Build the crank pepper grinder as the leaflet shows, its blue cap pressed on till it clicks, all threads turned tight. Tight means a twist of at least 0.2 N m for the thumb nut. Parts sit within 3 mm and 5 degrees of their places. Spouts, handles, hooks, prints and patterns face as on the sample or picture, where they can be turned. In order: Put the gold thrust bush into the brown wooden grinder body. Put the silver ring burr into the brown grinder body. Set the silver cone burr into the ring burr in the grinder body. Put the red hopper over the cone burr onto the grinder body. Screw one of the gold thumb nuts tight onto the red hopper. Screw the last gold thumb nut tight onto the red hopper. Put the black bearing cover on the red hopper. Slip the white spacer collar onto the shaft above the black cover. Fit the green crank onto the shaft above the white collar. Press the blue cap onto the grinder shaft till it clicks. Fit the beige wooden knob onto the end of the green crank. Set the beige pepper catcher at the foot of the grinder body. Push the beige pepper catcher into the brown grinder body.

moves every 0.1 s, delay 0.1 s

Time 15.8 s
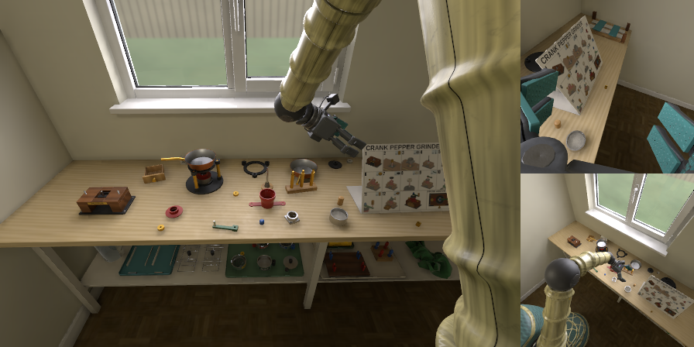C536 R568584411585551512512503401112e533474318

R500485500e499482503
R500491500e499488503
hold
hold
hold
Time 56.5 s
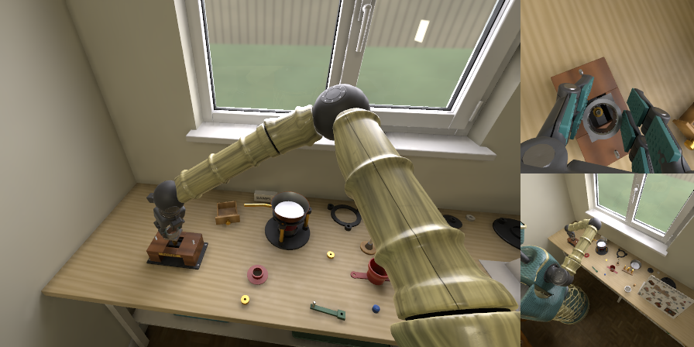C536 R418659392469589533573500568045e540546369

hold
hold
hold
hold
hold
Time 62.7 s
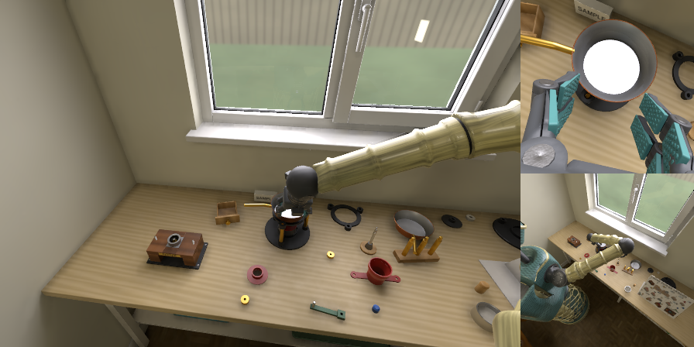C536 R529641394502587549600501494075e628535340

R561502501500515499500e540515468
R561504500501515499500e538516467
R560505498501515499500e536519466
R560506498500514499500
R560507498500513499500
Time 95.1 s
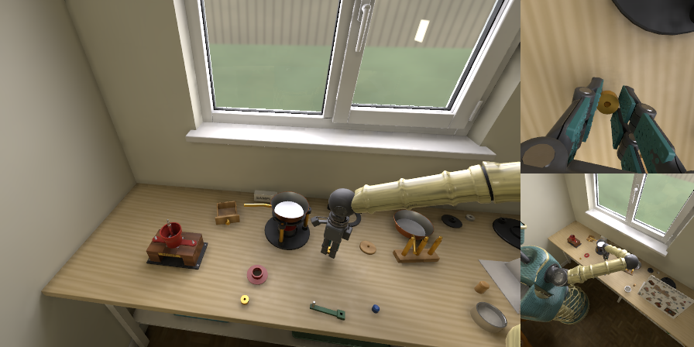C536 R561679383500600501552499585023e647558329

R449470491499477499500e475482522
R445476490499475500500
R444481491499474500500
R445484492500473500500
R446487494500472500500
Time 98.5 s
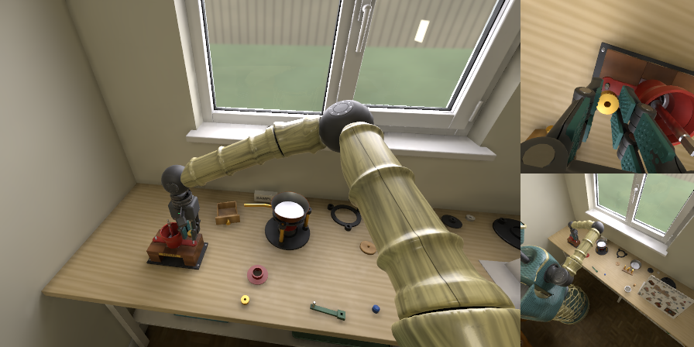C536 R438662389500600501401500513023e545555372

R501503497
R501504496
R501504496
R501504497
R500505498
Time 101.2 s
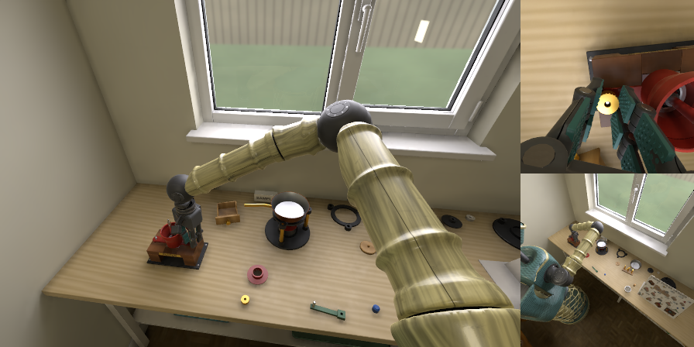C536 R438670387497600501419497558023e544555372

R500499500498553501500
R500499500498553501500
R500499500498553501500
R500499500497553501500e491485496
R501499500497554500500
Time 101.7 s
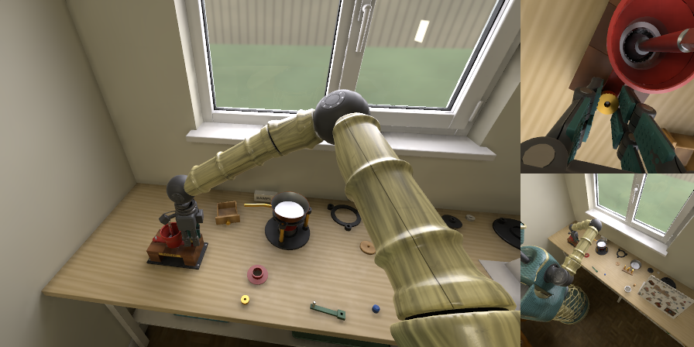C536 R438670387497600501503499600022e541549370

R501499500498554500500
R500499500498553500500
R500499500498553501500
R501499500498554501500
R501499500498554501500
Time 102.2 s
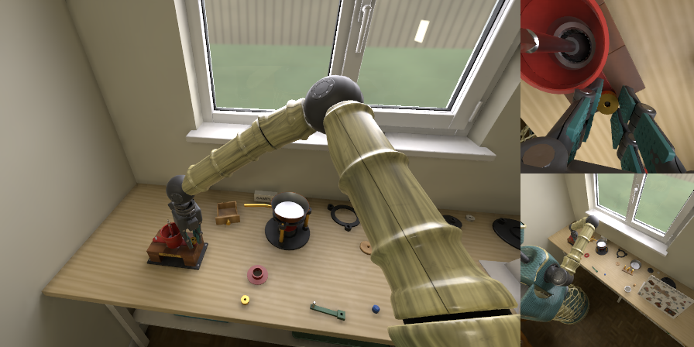C536 R438670387497600501586502551022e534541367

R501499500498554501500e483480490
R501499500498555501500
R500499500498556500500
R500499500498556500500
R501499500498556500500
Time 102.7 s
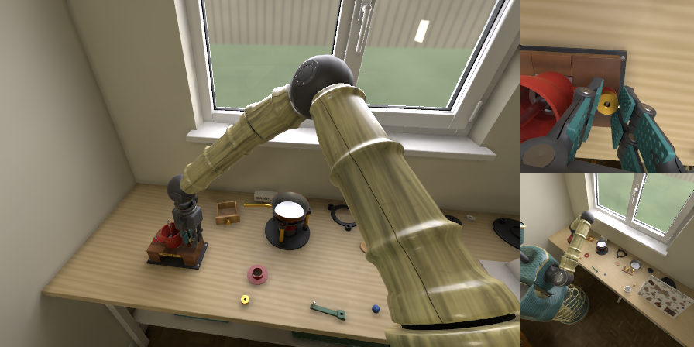C536 R438670387496600500588503454022e525531362

R501499500498556500500
R501499499498556500500e470479481
R500499500498551499500
R500499500499531499500
hold
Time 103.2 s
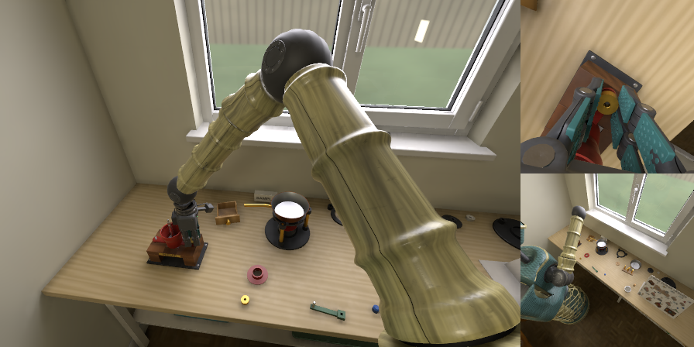C536 R438670387496600501507501400022e511521354

R501499500
hold
R500500500500500500500
hold
hold
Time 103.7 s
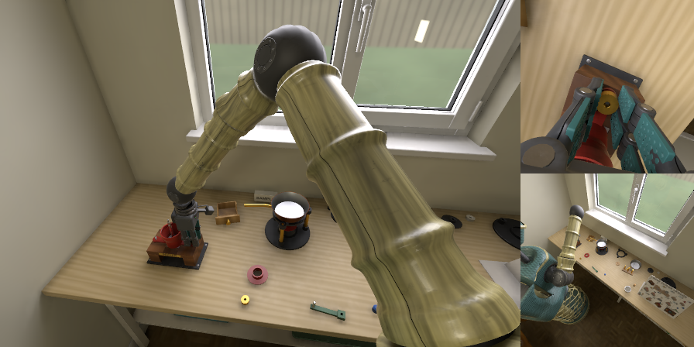C536 R438670387497600501497501400022e510520353

hold
R500500500500500500510
R500500500500500500508
hold
hold
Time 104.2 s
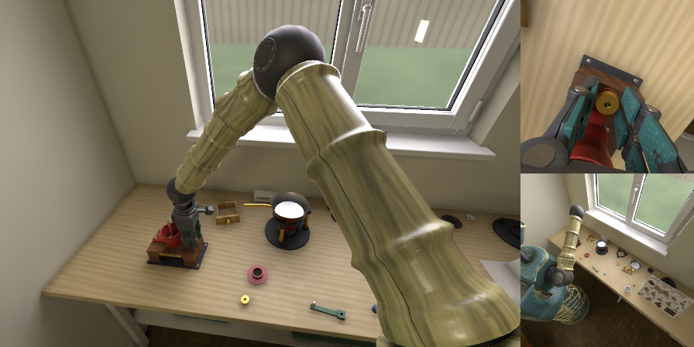C536 R438670387497600501497501400031e509520353

R500499499500497500500
R500498499501478501500
R501498500502456502500
R501499500503445502500
R501500500503443501500
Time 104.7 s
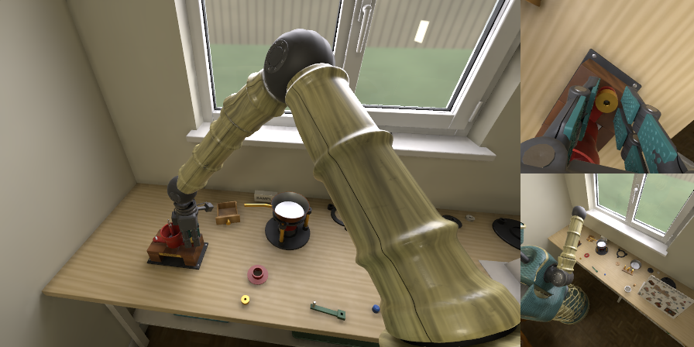C536 R438669387495600501530503405030e516523356

R499499500503443500500e527520515
R499499500504443499500
R499500500504444500500
R500500500504445500500
R501501500503445499500
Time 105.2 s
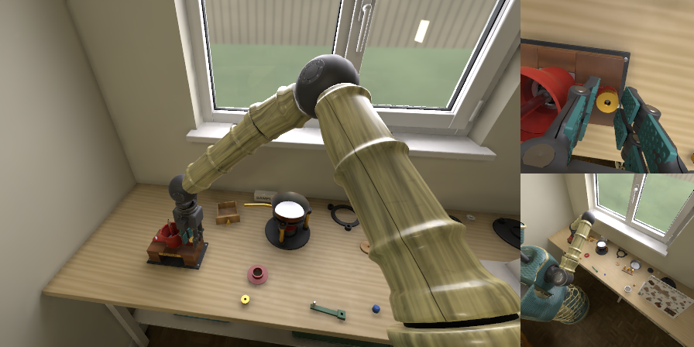C536 R438669387494600501598506480030e530533364

R500500499503445499500
R499500500504446500500e514516507
R500500500504448500500
R500500500503448499500
R500500499503448499500
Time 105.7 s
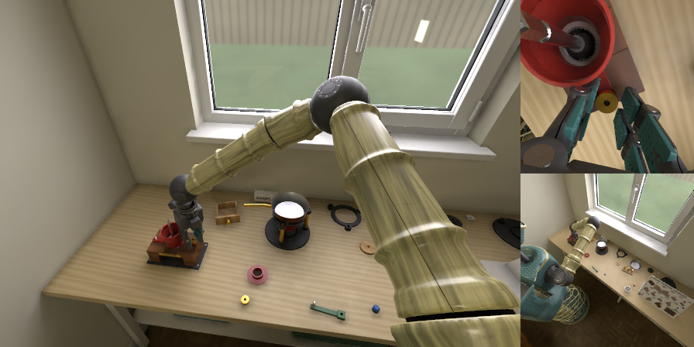C536 R438669387493600502569503573030e539543369

R500500500503448500500
R500500499503448500500
R500500500504448499500
R500500500504448499500
R499500500503448500500
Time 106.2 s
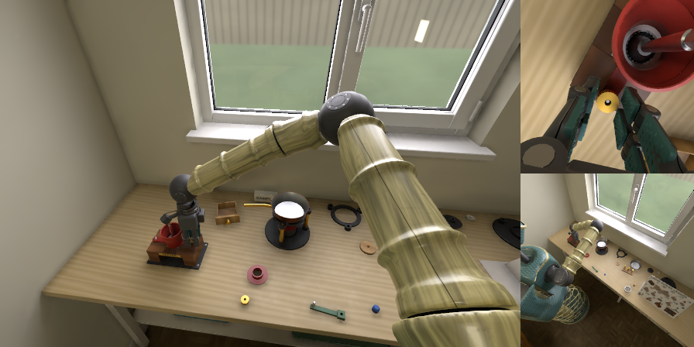C536 R438669387494600501478497598030e544551371

R500500500503448500500e505509502
R500500500504448499500
R500500499504448499500
R499500499503448499500
R500500500503448499500
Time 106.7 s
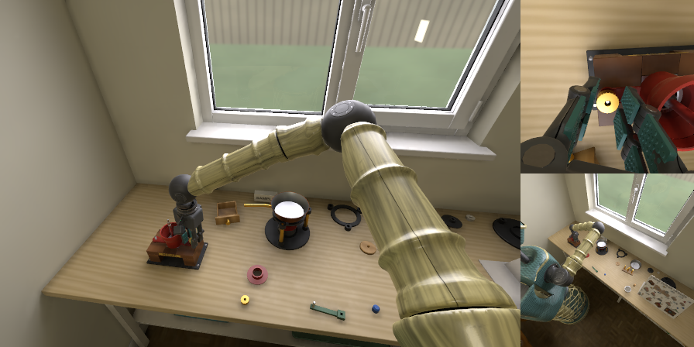C536 R438669387494600501407494537030e547556372

R500499500504448500500
R500500500504448500500
R500500500503448499500
R499500500503448499500
R499501500503449498500
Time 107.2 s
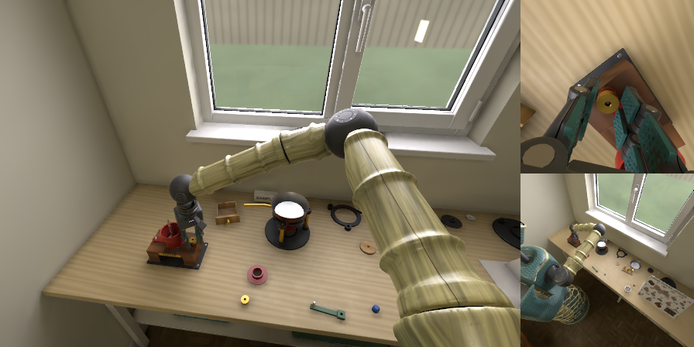C536 R438669387494600501418495443030e550561373

R500502499503451497500
R500501499501466497500
hold
R499500500500498500500
hold
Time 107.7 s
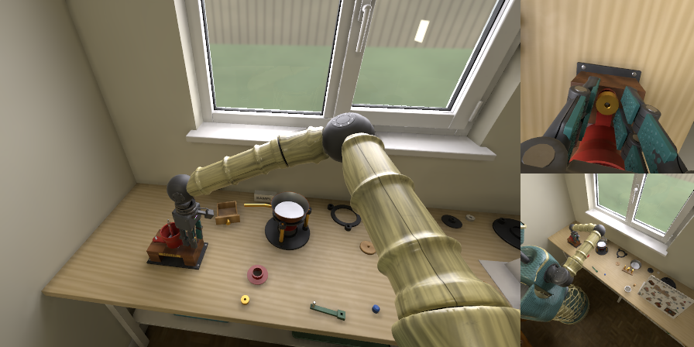C536 R438670387497600500472499404030e549563373

R500499499500500500482
hold
hold
hold
R500500500500501500500
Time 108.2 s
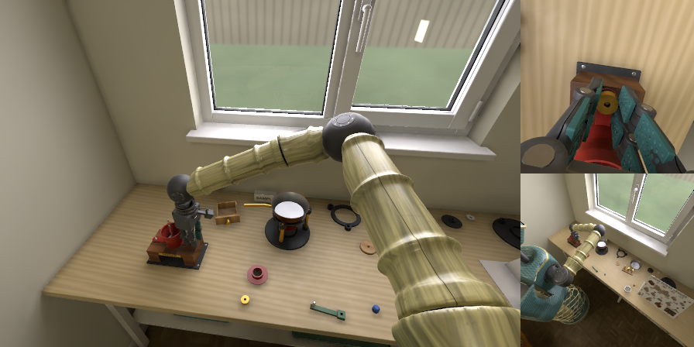C536 R438670387497600500472499404023e549563373

R500500500500517500500
R499500500499537500500e494487498
R500500500498548500500
R500500500498551501500
R500500500498551501500e495489498
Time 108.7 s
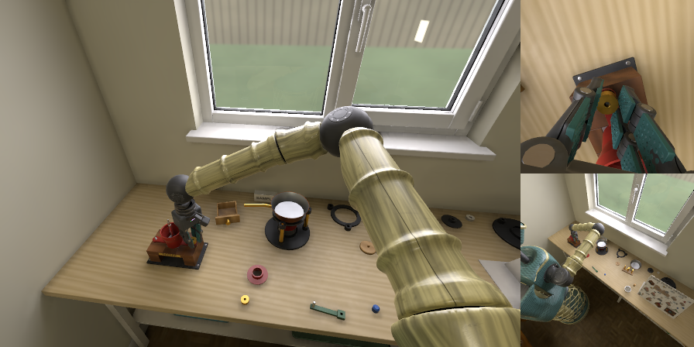C536 R438670387497600501426499433023e547559373

R500500500498551501500
R500500500498551501500
R500500501498551501500
R500500501498551502500
R500500501498552502500
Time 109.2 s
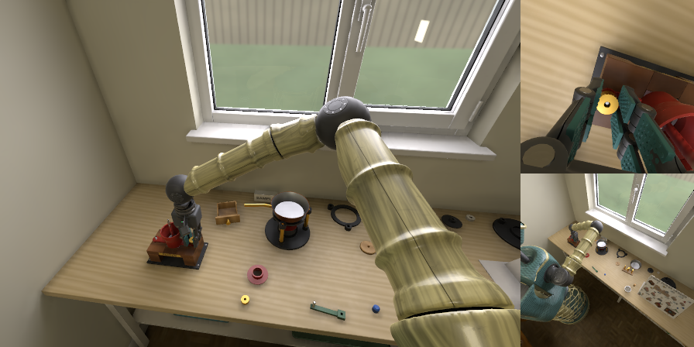C536 R438669387498600501402497521023e543553371

R500500500498553501500
R501500500498553501500e492485496
R501500500498553501500
R501500500498554500500
R501500500498554500500
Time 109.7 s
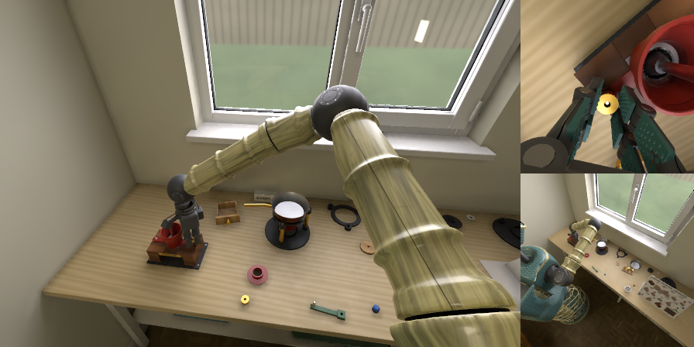C536 R438669387496600501464498593023e540547370

R501500500498553500500
R501500500498553500500
R501500500498553500500e485483493
R501500500497553500500
R501500499497554500500e482482491
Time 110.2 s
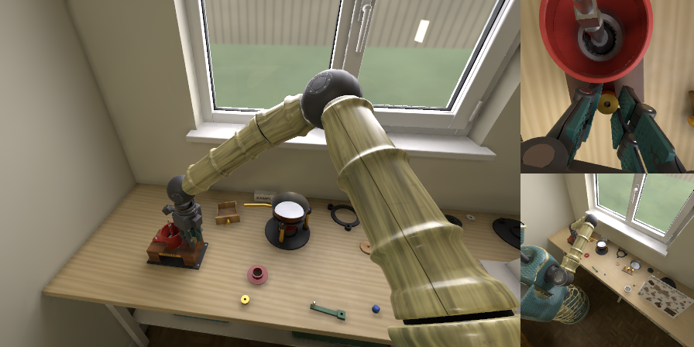C536 R438670387496600502559501581023e533539367

R501500499497555500500
R501500499497556500500
R501500499498556501500e479481487
R501500499498556501500
R500500499498556501500e475480484
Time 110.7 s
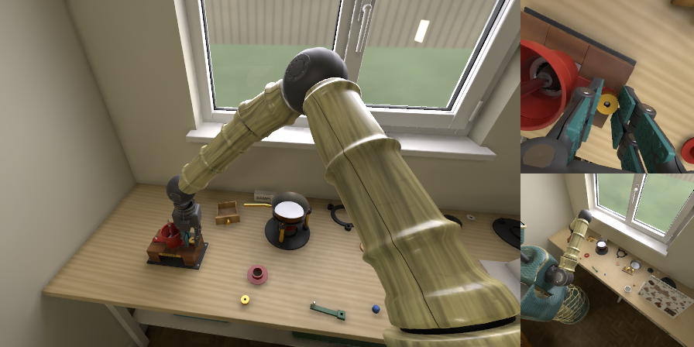C536 R438669387497600501600503491023e522529361

R500500499498556501500
R500500499498556501500
R500500499498556500500e471484481
R500500499498556500500
R500500499498553500500e479491486
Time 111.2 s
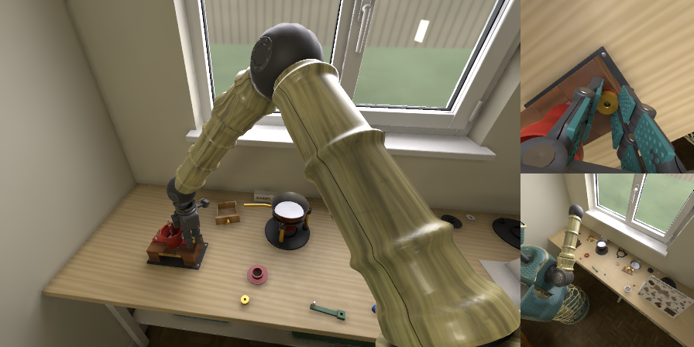C536 R438670387496600501541502409023e508520352

R500500499498547500500e491496493
R500500500498533500500
R500499500498516500500
hold
hold
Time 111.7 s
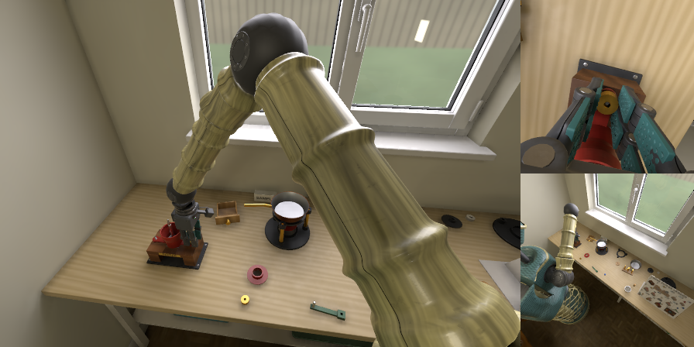C536 R438670387497600501482501402022e501516347

R500499500500500500510
R500499500500500500508
hold
hold
R500500499500495501500
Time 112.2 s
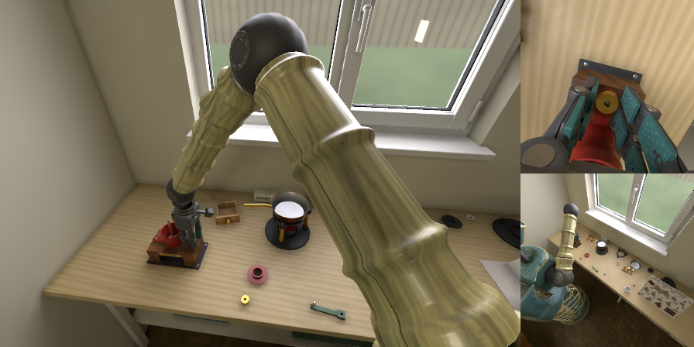C536 R438669387497600501482501402031e501516347

R500499499501475502500
R500498500502454502500
R501499501503443501500
R501500501504441500500
R500500499504441500500
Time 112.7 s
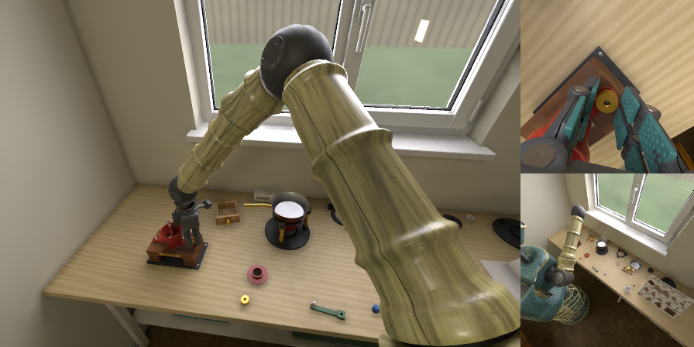C536 R438669387494600501549504413031e512520353

R499499499503442500500e528519517
R500500500503443499500
R500500500504444499500
R500500500504444500500
R500500500503444500500
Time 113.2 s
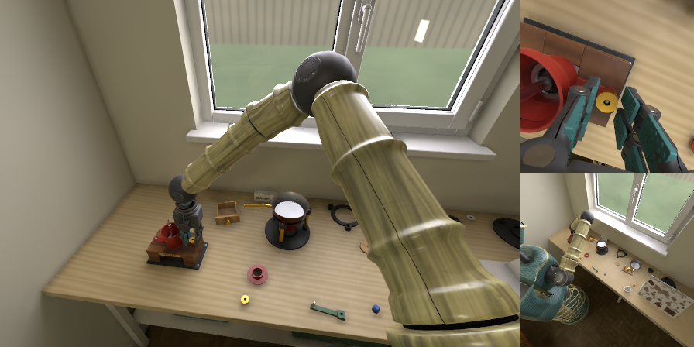C536 R438669387494600501600506502031e527530362

R500500500503445499500e518519510
R500500500504446500500
R499500499504447500500
R500500499503447499500
R500500500503447499500
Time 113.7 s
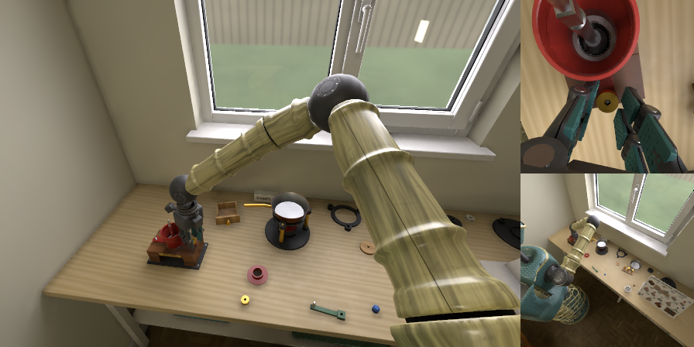C536 R438669387494600501551502586031e537541368

R500501500504447500500e510513504
R500500500504447500500
R499499499503447499500
R500500500503448499500
R500500500503449499500
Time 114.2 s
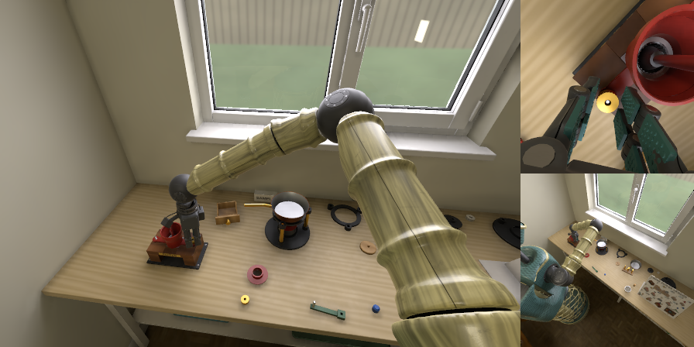C536 R438669387494600501456496590031e543549370

R500500500504449500500
R499500499504449500500
R500500500503449499500
R500500500503449499500
R500501500504449499500
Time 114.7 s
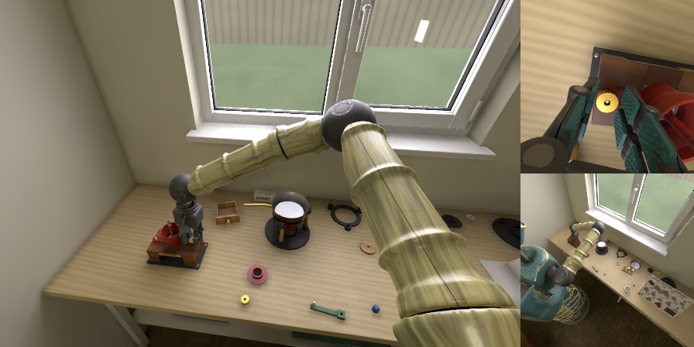C536 R438669387494600501401494515031e547555372

R500500500504449500500
R500499499503449499500
R500500499503449499500
R499501500503449499500
R499501500503449497500
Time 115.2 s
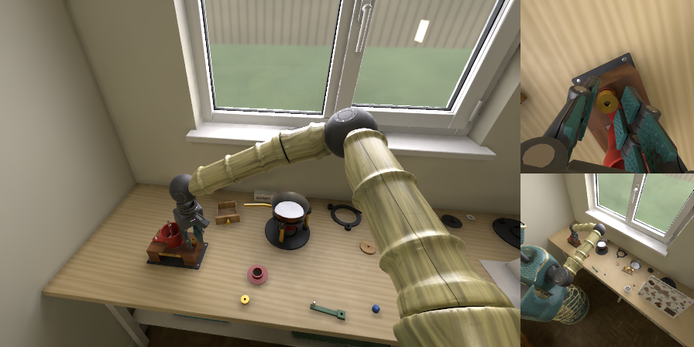C536 R438669387494600501431496428031e549560373

R500501500502458497500
R499501500501478498500
hold
R500500499
hold
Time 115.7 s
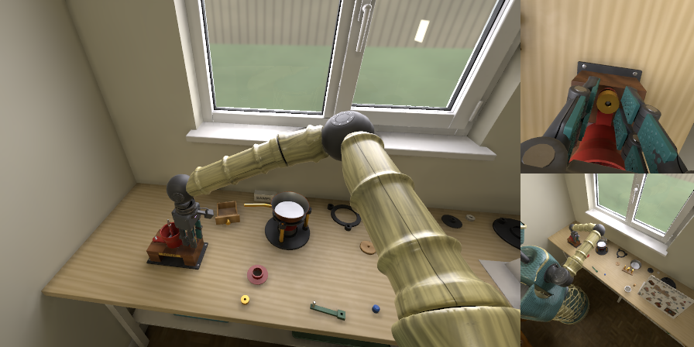C536 R438670387497600501472500404031e548562373

hold
R500500500500500500482
hold
hold
hold
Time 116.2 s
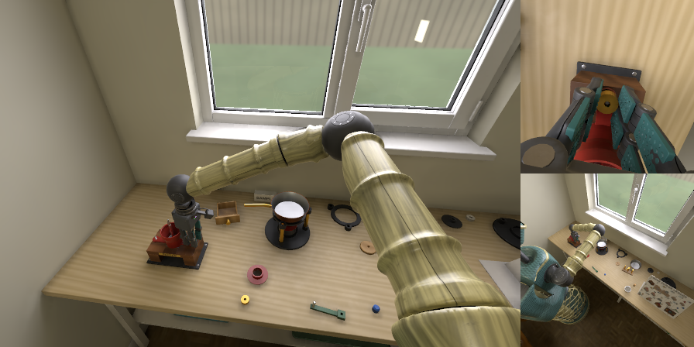C536 R438670387497600501472500404023e548562373

R500500500500503500500
R500500500499519500500e495488498
R500500500498538500500
R500500500498549500500e493487498
R500499500498551501500
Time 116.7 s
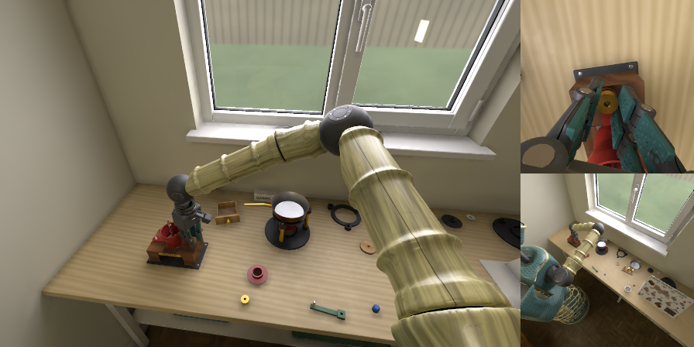C536 R438669387497600501438499421022e546558373

R500499500498551501500
R500499500498551501500
R500499500498551501500e495488497
R500499500498552501500
R500499500498553501500
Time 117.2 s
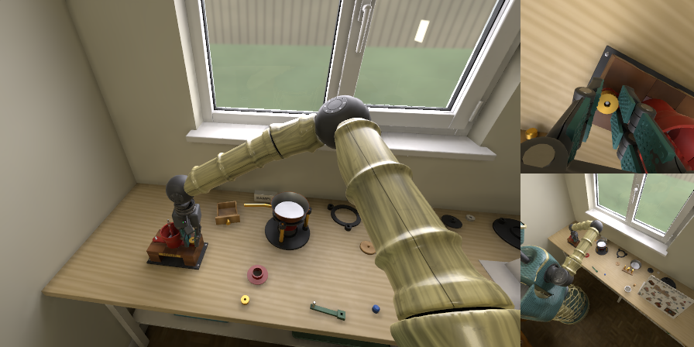C536 R438670387497600501400497505022e543552371

R500499500498553501500
R500499500498554501500
R500499500498554501500e491483495
R500499500498553501500
R500499500498553500500
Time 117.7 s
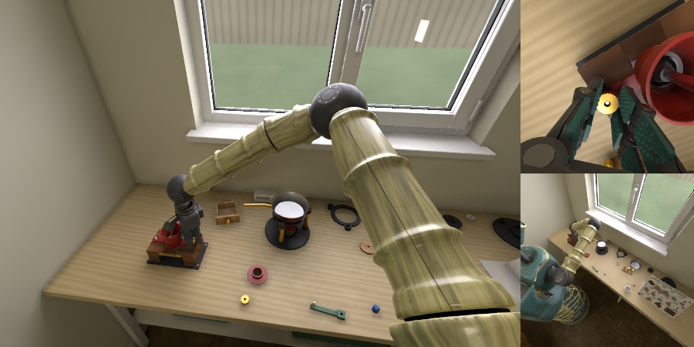C536 R438670387496600501450498587022e538546369

R500499500498553500500
R500499500498553500500
R500499500498554500500e485482492
R500499500498555500500
R500499500498555501500e482481490
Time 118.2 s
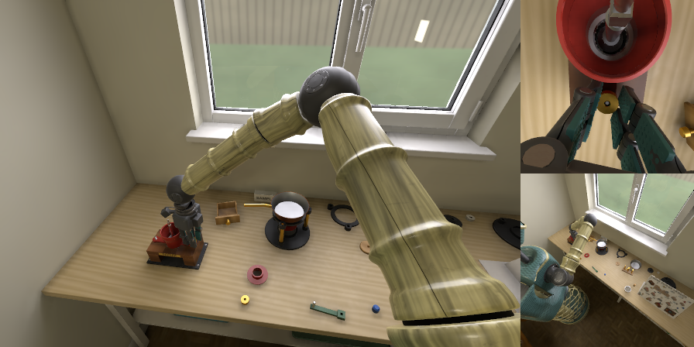C536 R438670387497600501546501589022e531537366

R500499500498555501500
R500499500497556501500e479481488
R500499499497556501500
R500499499498556500500
R500499499498556500500
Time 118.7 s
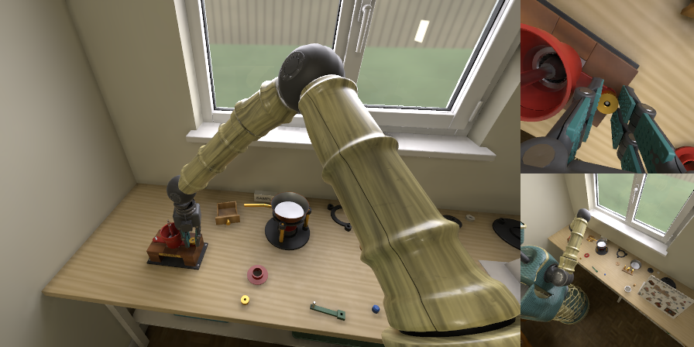C536 R438670387497600501600503505022e520527360

R500499499498556501500e473482482
R500499499498556500500
R500499499498556500500
R500499499498556500500e470487479
R500499499498555500500
